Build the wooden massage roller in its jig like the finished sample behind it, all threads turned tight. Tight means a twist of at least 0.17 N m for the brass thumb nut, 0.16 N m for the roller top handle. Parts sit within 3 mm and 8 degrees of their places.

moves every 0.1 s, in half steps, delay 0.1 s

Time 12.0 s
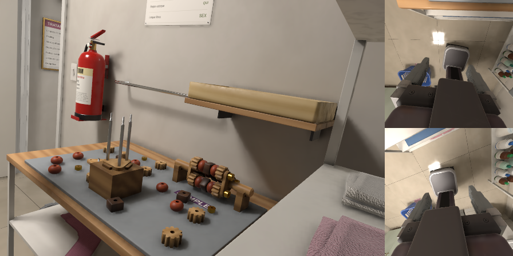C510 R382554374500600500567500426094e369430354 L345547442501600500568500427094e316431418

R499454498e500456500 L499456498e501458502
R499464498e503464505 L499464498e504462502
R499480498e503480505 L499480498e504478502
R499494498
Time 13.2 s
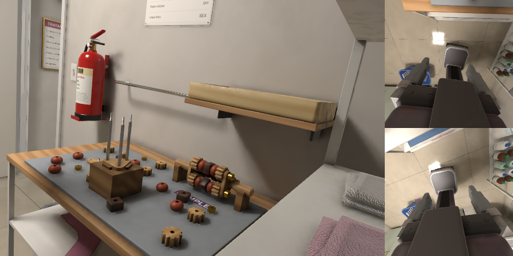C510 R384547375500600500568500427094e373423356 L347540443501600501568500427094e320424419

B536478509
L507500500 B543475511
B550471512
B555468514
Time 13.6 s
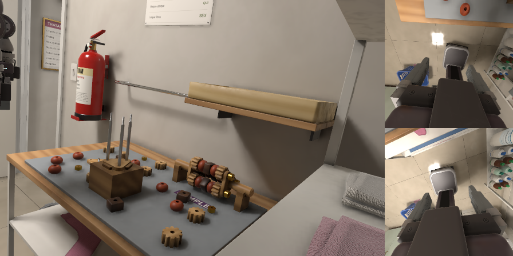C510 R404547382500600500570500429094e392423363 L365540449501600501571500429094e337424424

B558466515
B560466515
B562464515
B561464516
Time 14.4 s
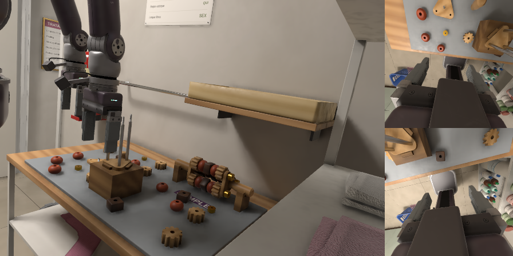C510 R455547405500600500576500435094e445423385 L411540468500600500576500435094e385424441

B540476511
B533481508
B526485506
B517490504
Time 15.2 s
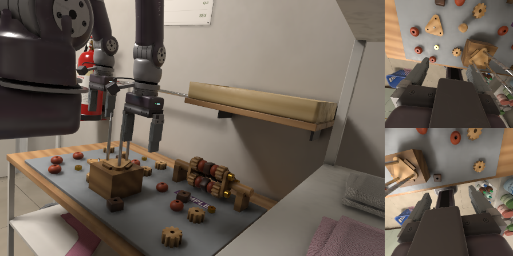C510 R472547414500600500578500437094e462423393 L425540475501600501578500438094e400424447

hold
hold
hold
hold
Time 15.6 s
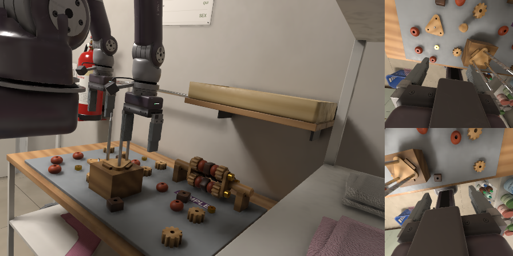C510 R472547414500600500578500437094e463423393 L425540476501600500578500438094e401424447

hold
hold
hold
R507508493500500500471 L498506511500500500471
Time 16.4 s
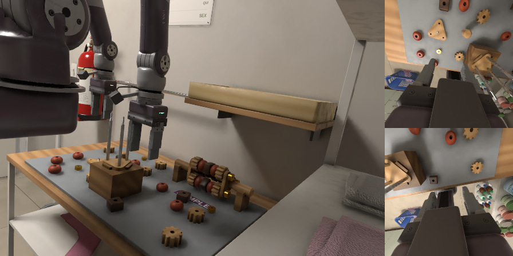C510 R479555409499600500576500435065e471429395 L424546485501600501580500440065e401430455

R574586444502512499500 L484564606507490496500
R574588442502512499500 L483568612508488495500
R569582445502512499500 L481568613509488496500
R560568453501510497500 L482568615509488496500
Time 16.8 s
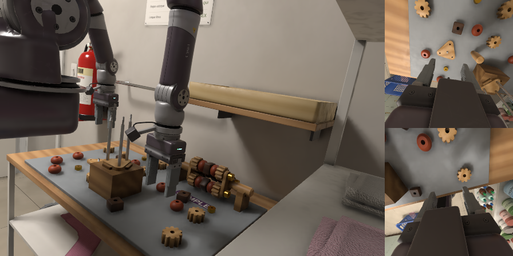C510 R494574398499600500570501429065e491446394 L421560509504600505584499446065e400446470

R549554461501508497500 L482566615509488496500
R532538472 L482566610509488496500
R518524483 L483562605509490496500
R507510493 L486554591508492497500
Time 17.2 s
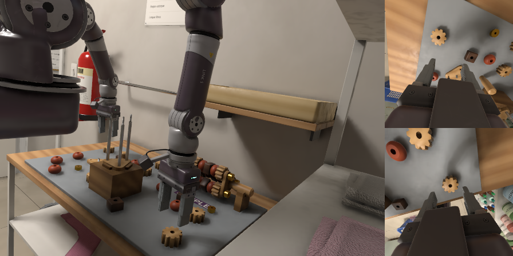C510 R501583392500600500568500427065e499455389 L418574532506599510588500453065e396466482

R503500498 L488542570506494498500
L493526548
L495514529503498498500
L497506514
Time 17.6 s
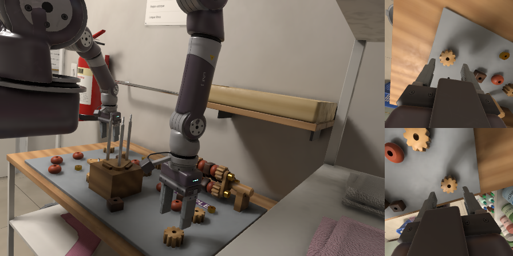C510 R502583392500600500568500427065e499455389 L416581543507599512590499455065e394480485

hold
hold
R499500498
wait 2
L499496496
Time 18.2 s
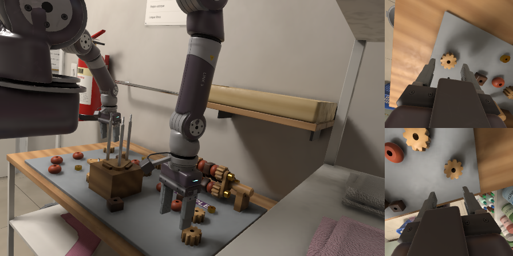C510 R502583391500600500568500426065e499455389 L416581544507599513590499456065e394481485

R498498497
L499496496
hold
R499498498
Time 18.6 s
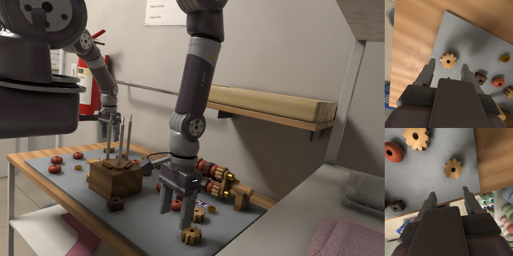C510 R502583391500600500568500426065e499455389 L416581543507599513590499456065e394480485

hold
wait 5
R511496502500502500500 L499508498
R524496508 L498520497
R539500512 L498534497
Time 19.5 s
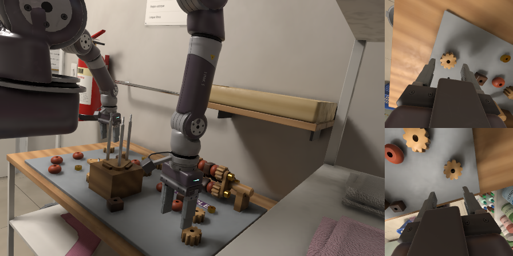C510 R504583392500600500567500426065e499455388 L416583543507599513590499456065e394482485

R549506516 L499540498
R545522514 L501542497
R534538511 L501538497
R518548505500500500500 L499530498
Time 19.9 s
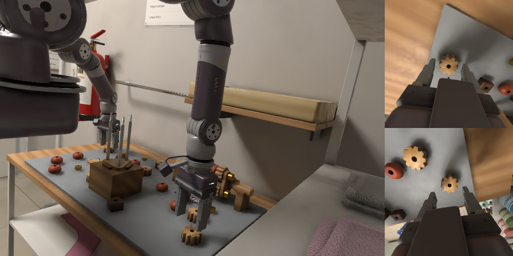C510 R513587395500600500567500426065e503460388 L416592543507599512590499456065e394491485

R507550500 L498520497
R501542497 L498510497
R499528498
hold
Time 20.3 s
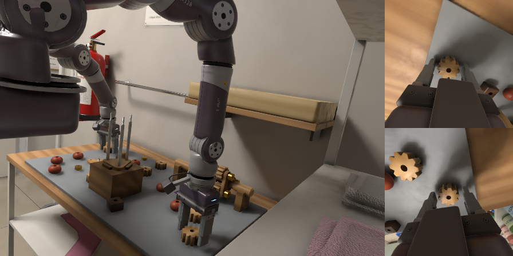C510 R514596395500600500567500426065e505469389 L416595543507599513590499456065e394495485

R499502498
hold
hold
L499498498501500502478
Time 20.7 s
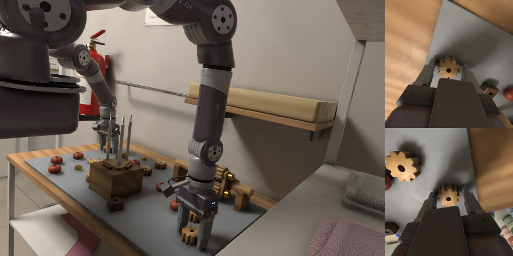C510 R514597395500600500567500426065e505469389 L416595543507599513590499456065e394494485

hold
hold
hold
L499494498
L499484498500500500496
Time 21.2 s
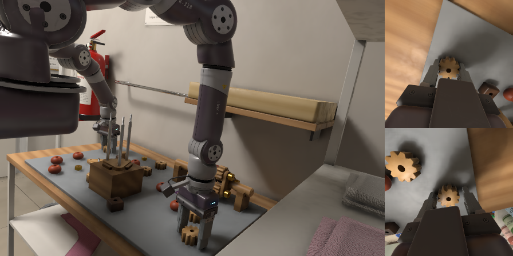C510 R514597395500600500567500426065e505469389 L416595543506599513590500456046e394494485

L499468496
L507444481
R499498498 L516426463
L529414438500498500500
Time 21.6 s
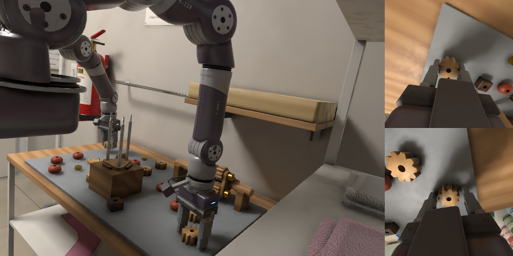C510 R514597396500600500567500426065e505469389 L418585540506599514590500456046e396481484

L539408417
L544410404497496499500
L547414400
L548418399497496499500
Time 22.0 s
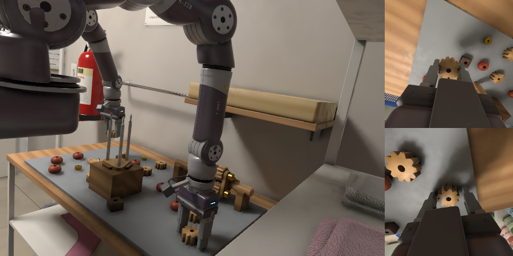C510 R514597395500600500567500426065e505469389 L427567522507599514591500458046e402456475

L550420398498496501500
L551422395498496501500
L550422393497496499500
L551424395497494499500
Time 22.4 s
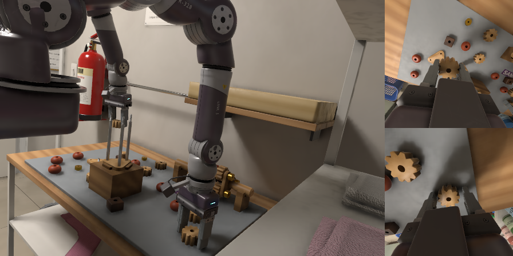C510 R514597395500600500567500426065e505469389 L437551501506599515592500461046e407439460

L551426395
L551428395498496501500
L551428395497496499500
L549430396497496499500
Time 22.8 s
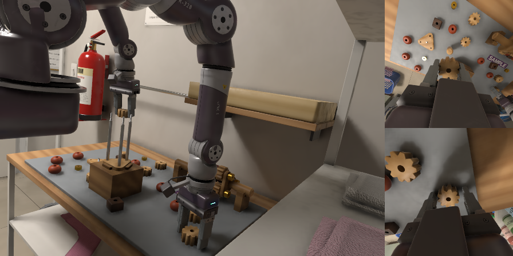C510 R514597395500600500567500426065e505469389 L448536479506599515593500464046e409426443

L546436403
L539446417498498501500
L533456433
L521470452
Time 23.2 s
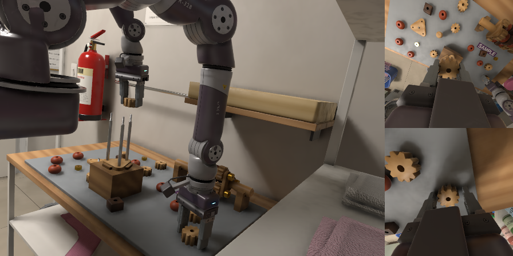C510 R514597395500600500567500426065e505469389 L456525462505599514594500465046e408420431

L513480472
L506490487
hold
hold
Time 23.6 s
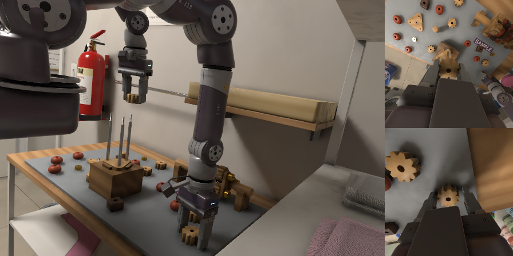C510 R514597395500600500567500426065e505469389 L458522458505599513594500465046e408419429

hold
hold
hold
L494498502
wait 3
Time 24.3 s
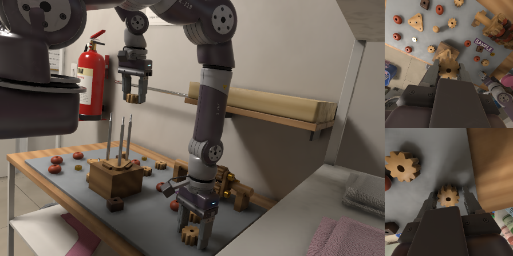C510 R514597395500600500567500426065e505469389 L458522458505599513594500465046e408419429

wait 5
L496506493
L494514487
L494530487
L493542490499498498500
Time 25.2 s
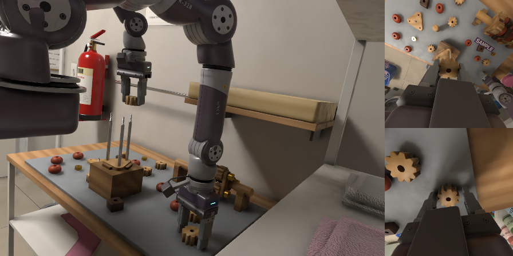C510 R514597395500600500567500426065e505469389 L457526456505599513594500465046e409420429

L494548494
L496546498501500497500
L497540499
L497530499
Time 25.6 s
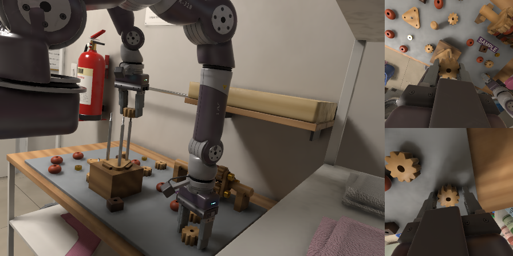C510 R514597395500600500567500426065e505469389 L457536456506599513594499466046e414425430

L496520498
L497512499
L497506499
hold
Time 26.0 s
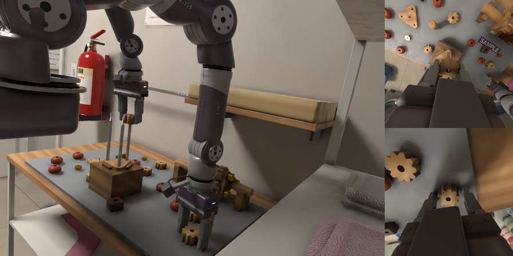C510 R514597395500600500567500426065e505469389 L457539456506599513594499466046e415427431

hold
hold
L497506499
L497514499
L497530499
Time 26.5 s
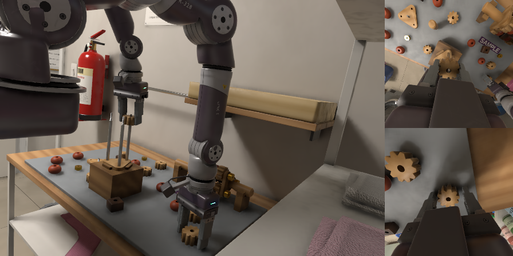C510 R514597395500600500567500426065e505469389 L457541456506599513594499466046e416428432

L497542499
L497544499
L497540499
L497528499
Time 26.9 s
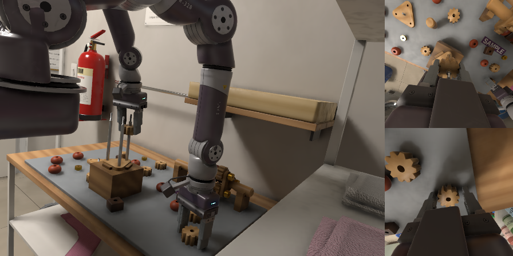C510 R514597395500600500567500426065e505469389 L457550456506599513594499466046e421434433

L497516499
hold
hold
hold
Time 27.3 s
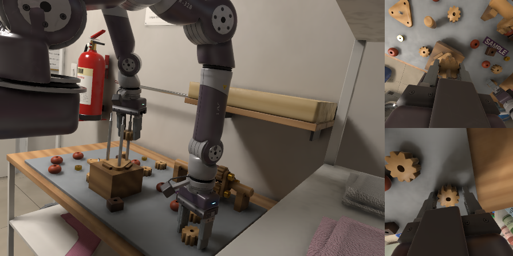C510 R514597395500600500567500426065e505469389 L457552456506599513594499466046e421435434

R497498499500500500478 L496498501500500500519
hold
hold
hold
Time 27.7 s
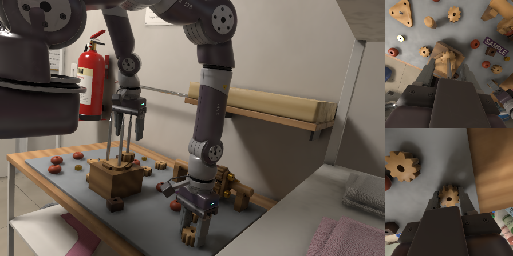C510 R514597395500600500567500426046e505469389 L457552456506599513594499466065e421435434

R497490499 L496492498
R497476499500500500496 L497478499
R490454507500498500500 L497456499
R478428517500494500500 L497432499
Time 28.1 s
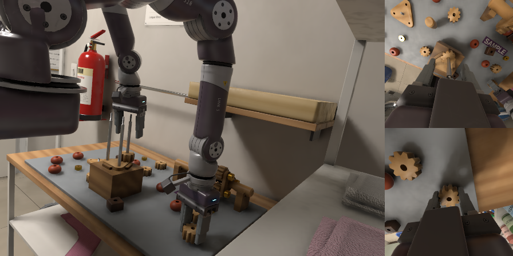C510 R513592396500600500567500426046e504465389 L457548456506599513594499466065e419432433

R459408532500490500500 L496418501500504500500
R440398544500488500500 L492416503500514500500
R430400553500484500500 L479424512500528500500
R424400559499482503500 L459430522498542501500
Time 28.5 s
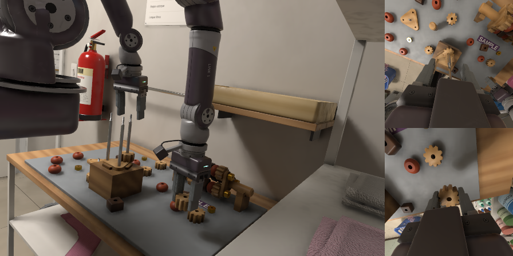C510 R503572404501600500574500432046e491446394 L456531457508599513590499456065e410422430

R422404563499480503500 L437454532499554503500
R419406565499478503500 L423484536500564500500
R419410565501478502500 L418518532500572500500
R417412567501478502500 L422542527501576502500
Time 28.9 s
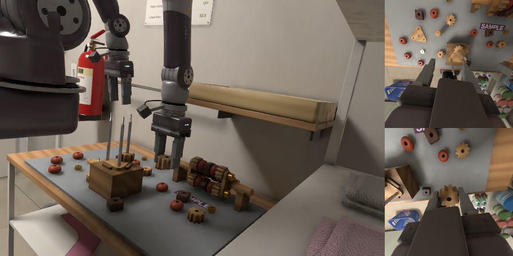C510 R487553418501600500583499444046e473430396 L441527464512599508562499422065e399417433

R417414567499478503500 L434558517501576502500
R418414568499480503500 L447572506501578502500
R418418568501482502500 L461582495501578502500
R420422567501482502500 L474590486502576499500
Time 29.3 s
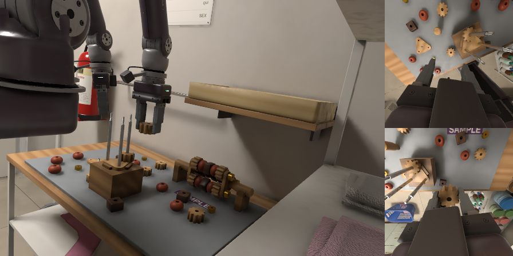C510 R470536432501600500590499456046e457420393 L430542466514599502512500401065e399424442

R424432559499486503500 L486592478502572499500
R434446553499490503500 L495592474502568499500
R450464540501494502500 L502584474500558500500
R469486525501496502500 L506572480500544500500
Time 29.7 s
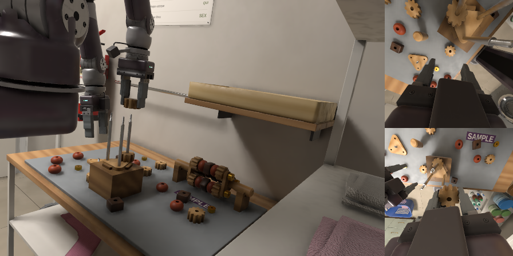C510 R457524443500600500593500464046e449418393 L429561462514599495466500406065e403440447

R483498514 L506554487502530499500
L504536492502518499500
L501518494502508499500
L499506496
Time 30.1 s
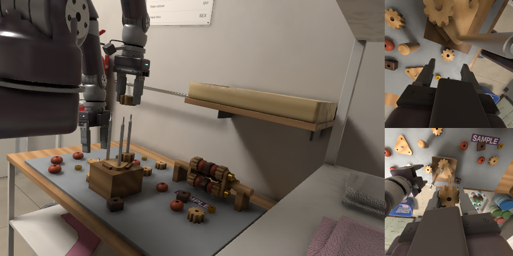C510 R455524445500600500593500464046e449418394 L429570460513599493452500412065e405448447

hold
hold
hold
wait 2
L503498498
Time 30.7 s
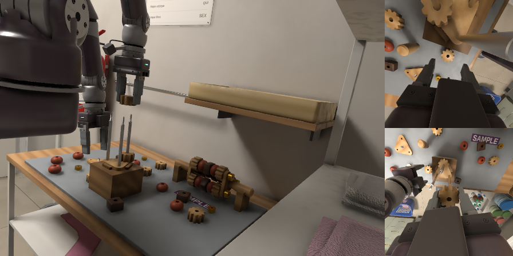C510 R455524445500600500593500464046e449418394 L430570460513599494452501412065e405448447

hold
L501498497
hold
hold
hold
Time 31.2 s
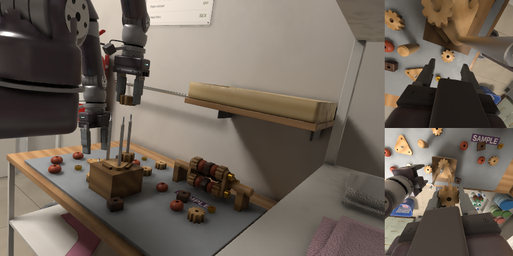C510 R455524445500600500593500464046e449418394 L430570460513599494452501412065e405448447

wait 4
R496502491 L502508499500502500500
R495510484 L502520499
R492528481 L501536497
R493542483 L502546499
R495548489 L501554497
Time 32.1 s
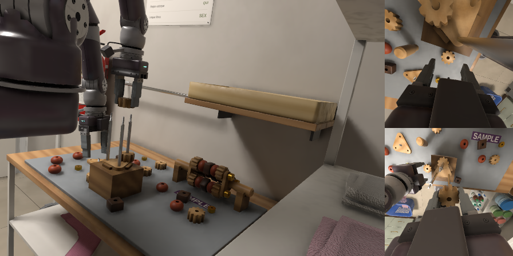C510 R454529442500600500593500464046e448420395 L430576460513599493451500413065e407455449

R498546497 L499554498
R499540498 L499550498
R501530497 L500544500
R499522496 L500540500
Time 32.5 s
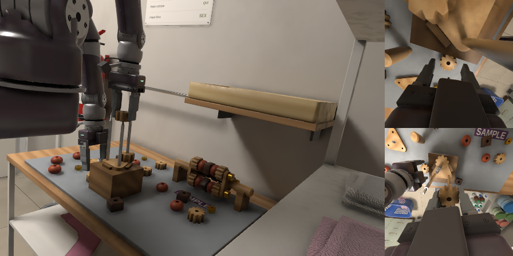C510 R453538441500600500593500464046e449424400 L431587461513599493451500413065e408465449

R499516496 L499536498
L501526497
R500500500 L501518497
L499508498
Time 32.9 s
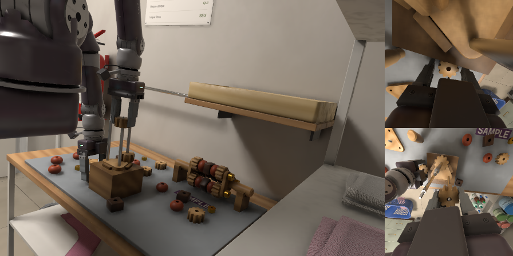C510 R453541441500600500593500464046e449425401 L431594461513599493451500413065e408471450

R499498498 L499502498
hold
hold
R499506498
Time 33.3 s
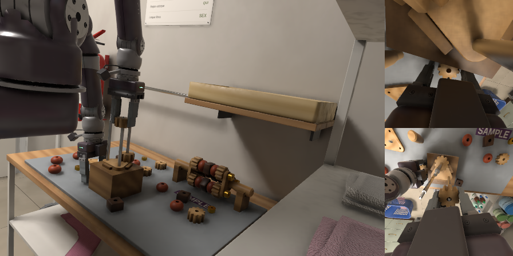C510 R453541441500600500593500464046e449425402 L431595461513599493451501413065e408472450

R499516498
R501532497
R501544497
R499548498
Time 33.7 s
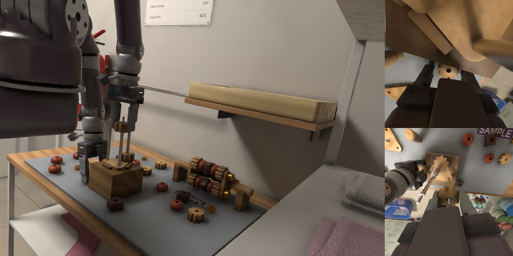C510 R453547441500600500593500464046e450429405 L431595461513599493451501413065e408472450

R499542498
R499530498
R499518498
hold
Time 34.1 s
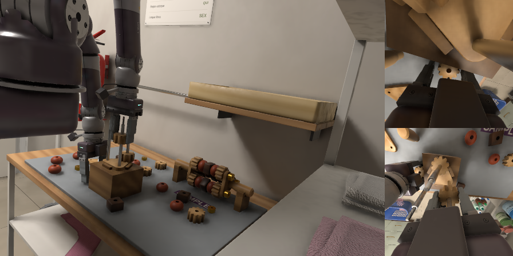C510 R453554441500600500593500464046e450434409 L431595461513599493451501413065e408472450

hold
R501498497
hold
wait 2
R499498498500500500514 L499498498500500500478
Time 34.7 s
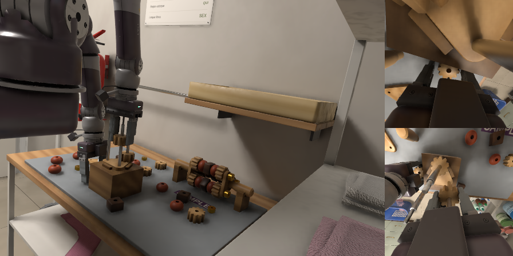C510 R453555441500600500593500464046e450434409 L431595461513599493451501413065e408472450

hold
hold
hold
R501490497 L501492497
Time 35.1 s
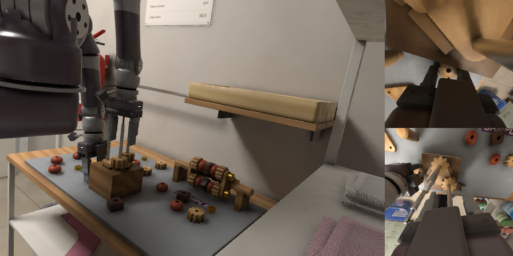C510 R453555441500600500593500464060e450434409 L431595461513599493451500413046e408472450

R501478497 L501478497502500499496
R498454497 L499456498502504499500
R498428497 L494432499500510500500
R503406498 L491408504498516501500
